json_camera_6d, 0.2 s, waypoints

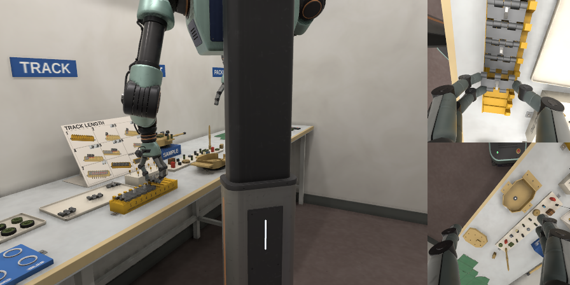R 85 -209 1559, 3 98 19, -97 7 -22, 126, tips 0 -75 146, 12 74 147, -12 74 147. L -239 139 1205, 7 98 21, -89 -3 46, 46, tips 0 32 145, 12 -36 147, -12 -28 146. Base. Camera 441, -3 -98 -20
{"right": {"position": [0.085, -0.209, 1.559], "rotation": [0.226, 0.184, -0.957, -0.974, 0.069, -0.217], "gripper": 0.126, "thumb": [0.000, -0.075, 0.146], "index": [0.012, 0.074, 0.147], "middle": [-0.012, 0.074, 0.147]}, "left": {"position": [-0.239, 0.139, 1.205], "rotation": [-0.457, 0.216, -0.863, -0.887, -0.032, 0.461], "gripper": 0.046, "thumb": [0.000, 0.032, 0.145], "index": [0.012, -0.036, 0.147], "middle": [-0.012, -0.028, 0.146]}, "base": [0.000, 0.000, 0.000]}

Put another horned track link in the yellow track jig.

{"right": {"position": [0.084, -0.209, 1.559], "rotation": [0.226, 0.185, -0.956, -0.974, 0.069, -0.217], "gripper": 0.126, "thumb": [0.000, -0.075, 0.146], "index": [0.012, 0.074, 0.147], "middle": [-0.012, 0.074, 0.147]}, "left": {"position": [-0.240, 0.144, 1.206], "rotation": [-0.461, 0.218, -0.860, -0.884, -0.029, 0.466], "gripper": 0.032, "thumb": [0.000, 0.021, 0.143], "index": [0.012, -0.022, 0.145], "middle": [-0.012, -0.024, 0.145]}, "base": [0.000, 0.000, 0.000]}
